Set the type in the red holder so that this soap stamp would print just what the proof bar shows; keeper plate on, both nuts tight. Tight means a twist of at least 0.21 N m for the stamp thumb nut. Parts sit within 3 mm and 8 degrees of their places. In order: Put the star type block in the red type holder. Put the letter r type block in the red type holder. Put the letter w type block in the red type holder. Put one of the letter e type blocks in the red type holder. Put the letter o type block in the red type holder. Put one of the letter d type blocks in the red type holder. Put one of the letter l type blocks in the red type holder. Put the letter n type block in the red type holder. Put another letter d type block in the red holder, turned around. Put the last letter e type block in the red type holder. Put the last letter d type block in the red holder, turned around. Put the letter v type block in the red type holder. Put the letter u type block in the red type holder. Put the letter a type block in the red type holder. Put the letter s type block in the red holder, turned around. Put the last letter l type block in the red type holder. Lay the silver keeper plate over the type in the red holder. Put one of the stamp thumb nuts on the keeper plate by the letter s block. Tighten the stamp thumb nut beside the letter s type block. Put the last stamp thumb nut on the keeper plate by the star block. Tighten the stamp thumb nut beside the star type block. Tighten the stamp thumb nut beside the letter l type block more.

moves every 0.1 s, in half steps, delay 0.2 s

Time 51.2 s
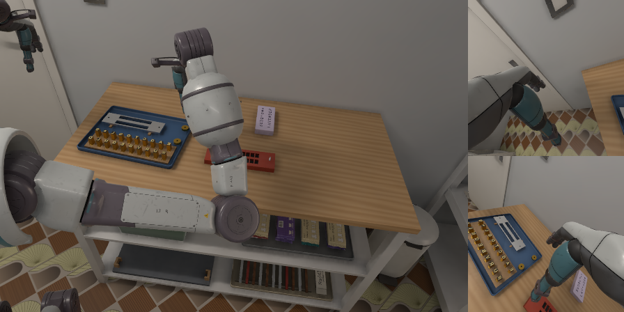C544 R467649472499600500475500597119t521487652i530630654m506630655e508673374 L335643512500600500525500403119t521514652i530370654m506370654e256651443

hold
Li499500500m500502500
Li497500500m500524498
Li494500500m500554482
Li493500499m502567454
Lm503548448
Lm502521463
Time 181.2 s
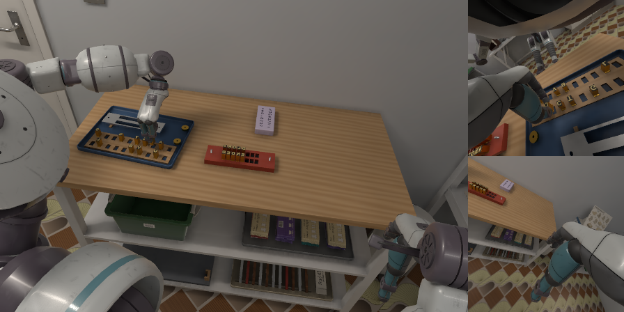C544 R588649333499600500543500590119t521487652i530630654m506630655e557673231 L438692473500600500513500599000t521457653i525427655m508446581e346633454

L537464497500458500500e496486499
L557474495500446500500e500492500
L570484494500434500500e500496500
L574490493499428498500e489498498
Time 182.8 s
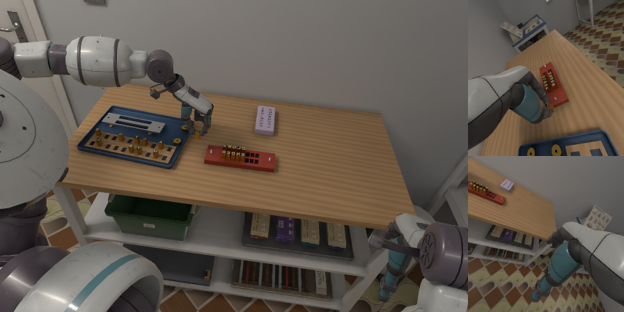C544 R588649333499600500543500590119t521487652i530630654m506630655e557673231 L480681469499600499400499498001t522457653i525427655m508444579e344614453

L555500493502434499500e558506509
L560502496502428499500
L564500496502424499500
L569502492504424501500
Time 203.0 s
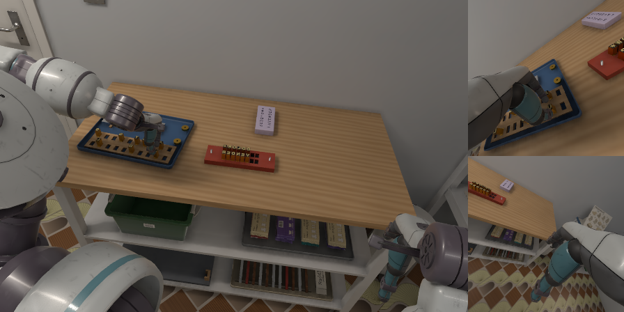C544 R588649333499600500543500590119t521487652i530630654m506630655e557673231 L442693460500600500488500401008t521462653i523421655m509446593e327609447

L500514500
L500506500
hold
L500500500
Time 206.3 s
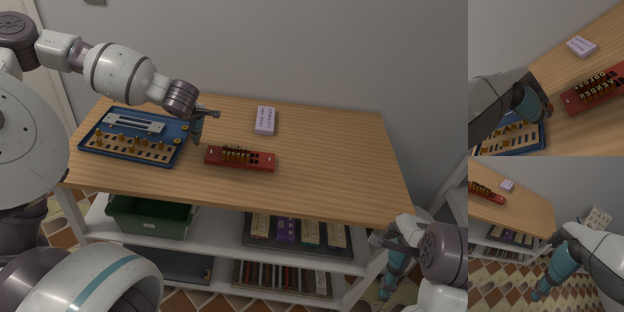C544 R588649333499600500543500590119t521487652i530630654m506630655e557673231 L482681462499600500492500400002t521458653i524428655m509445579e365600452

L615498506501496497500e612510486
L613500507502496499500e608512481
L607502509502496499500e603518479
L600506507e593516476
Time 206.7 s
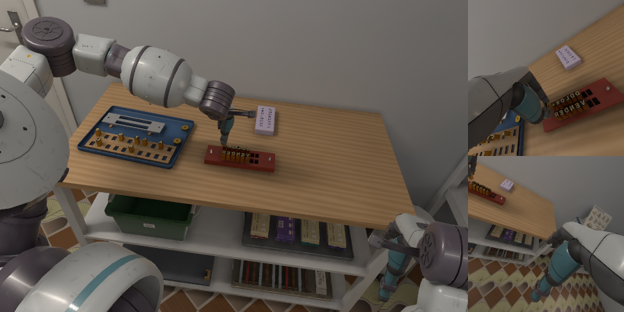C544 R588649333499600500543500590119t521487652i530630654m506630655e557673231 L505681463500600499495499400002t521458653i524428655m509445579e388601450

L585508506501498497500e579514476
L565514505
L539516503
L518516502
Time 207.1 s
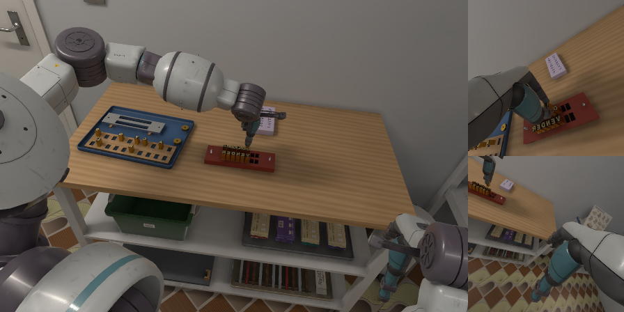C544 R588649333499600500543500590119t521487652i530630654m506630655e557673231 L525683464499600499497499400002t521458653i524428655m509445579e409605445

L503512503
hold
hold
hold
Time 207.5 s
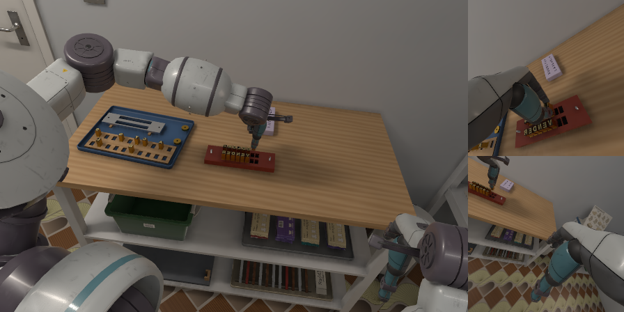C544 R588649333499600500543500590119t521487652i530630654m506630655e557673231 L528685464500600500497500400002t521458653i524428655m509445579e414608443

hold
L501502502500498500500
L499506504
L499510503500498500500
L500510500
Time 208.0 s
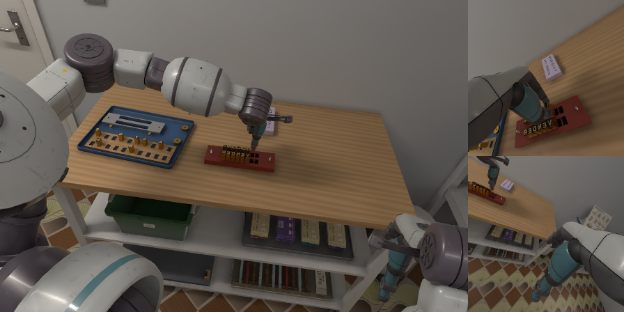C544 R588649333499600500543500590119t521487652i530630654m506630655e557673231 L528686464500600500498500400002t521458653i524428655m509445579e414608444

L500510500
L500510500
L500512500
L500512500
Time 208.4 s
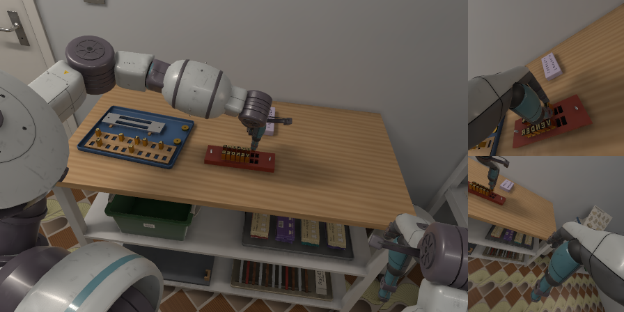C544 R588649333499600500543500590119t521487652i530630654m506630655e557673231 L528688465500600500499500400002t521458653i524428655m509445579e414609444

L500512500
L500510500
L500510500
L500512500
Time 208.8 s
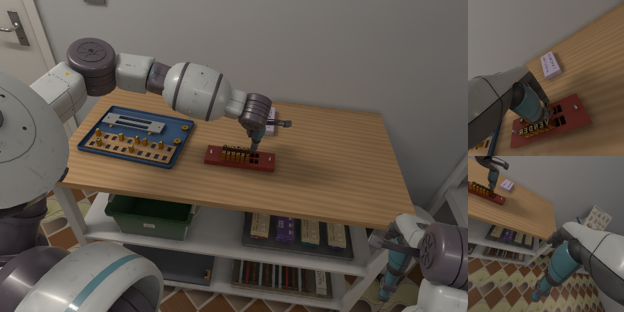C544 R588649333499600500543500590119t521487652i530630654m506630655e557673231 L528690465500600500499500400002t521458653i524428655m509445579e414611444

L500512500
L500512500
L500510500e506498498
L500510500
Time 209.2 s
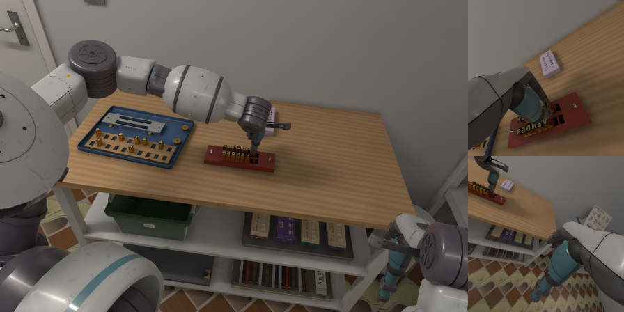C544 R588649333499600500543500590119t521487652i530630654m506630655e557673231 L528693465500600500499500400002t521458653i524428655m509445579e414612444

L500508500
L500510500
L500508500
hold
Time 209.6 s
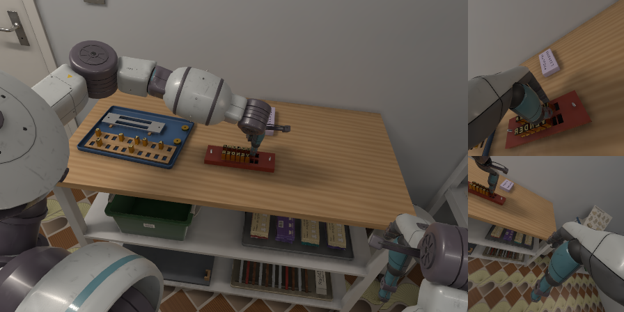C544 R588649333499600500543500590119t521487652i530630654m506630655e557673231 L528695465500600500499500400002t521458653i524428655m509445579e415612444

hold
hold
Lt501491497i501509497
Lt499500500i500501500
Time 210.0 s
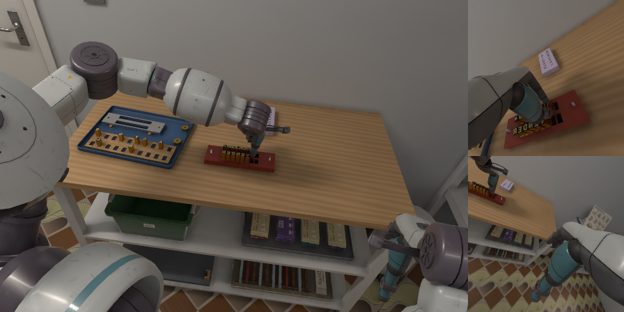C544 R588649333499600500543500590119t521487652i530630654m506630655e557673231 L528695465500600500499500400002t521458653i524428655m509445579e415613444

Lt500501500i500499500
hold
Lt501500500i500499500
Lt501501500
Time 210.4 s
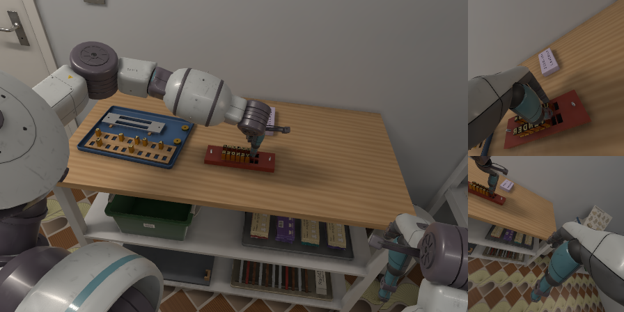C544 R588649333499600500543500590119t521487652i530630654m506630655e557673231 L528695465500600500499500400004t521460653i524426655m509445579e415613444

Lt500503500i499497500
Li500497499
Lt500501500m500500501
Lt500499500m500503504
